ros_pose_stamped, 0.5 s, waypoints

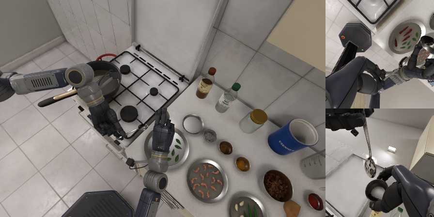R 593 -1 186, 82 49 -30, 23 19 95, 56, tips 15 8 125, 24 79 125, 6 78 125, -10 42 56, -22 41 51. L 430 45 226, -13 -98 -13, 10 -14 98, 0, tips 15 -39 124, 23 -54 125, 6 -51 126, -10 -43 56, -22 -42 51. Camera 322 -173 815, 42 27 -87, 65 -76 8
right_pose: {position: {x: 0.5925, y: -0.0006, z: 0.1863}, orientation: {x: 0.380, y: 0.709, z: 0.508, w: 0.306}}
right_gripper: {position: 0.0559}
right_thumb: {thumb_x: 0.0152, thumb_y: 0.0076, thumb_z: 0.1246}
right_index: {index_x: 0.0236, index_y: 0.0788, index_z: 0.1251}
right_middle: {middle_x: 0.0061, middle_y: 0.0782, middle_z: 0.1251}
right_ring: {ring_x: -0.0099, ring_y: 0.0424, ring_z: 0.0560}
right_little: {little_x: -0.0217, little_y: 0.0413, little_z: 0.0508}
left_pose: {position: {x: 0.4295, y: 0.0448, z: 0.2259}, orientation: {x: 0.752, y: -0.003, z: -0.082, w: 0.654}}
left_gripper: {position: 0.0000}
left_thumb: {thumb_x: 0.0152, thumb_y: -0.0392, thumb_z: 0.1242}
left_index: {index_x: 0.0231, index_y: -0.0536, index_z: 0.1254}
left_middle: {middle_x: 0.0060, middle_y: -0.0512, middle_z: 0.1256}
left_ring: {ring_x: -0.0105, ring_y: -0.0426, ring_z: 0.0555}
left_little: {little_x: -0.0222, little_y: -0.0419, little_z: 0.0508}

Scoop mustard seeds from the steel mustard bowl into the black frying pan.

right_pose: {position: {x: 0.5925, y: -0.0008, z: 0.1863}, orientation: {x: 0.380, y: 0.709, z: 0.508, w: 0.306}}
right_gripper: {position: 0.0413}
right_thumb: {thumb_x: 0.0162, thumb_y: 0.0327, thumb_z: 0.1216}
right_index: {index_x: 0.0225, index_y: 0.0656, index_z: 0.1233}
right_middle: {middle_x: 0.0055, middle_y: 0.0650, middle_z: 0.1221}
right_ring: {ring_x: -0.0102, ring_y: 0.0418, ring_z: 0.0562}
right_little: {little_x: -0.0210, little_y: 0.0405, little_z: 0.0512}
left_pose: {position: {x: 0.4545, y: 0.0398, z: 0.2279}, orientation: {x: 0.766, y: 0.029, z: -0.124, w: 0.630}}
left_thumb: {thumb_x: 0.0143, thumb_y: -0.0483, thumb_z: 0.1212}
left_index: {index_x: 0.0222, index_y: -0.0489, index_z: 0.1236}
left_middle: {middle_x: 0.0057, middle_y: -0.0469, middle_z: 0.1235}
left_ring: {ring_x: -0.0107, ring_y: -0.0428, ring_z: 0.0552}
left_little: {little_x: -0.0216, little_y: -0.0415, little_z: 0.0508}
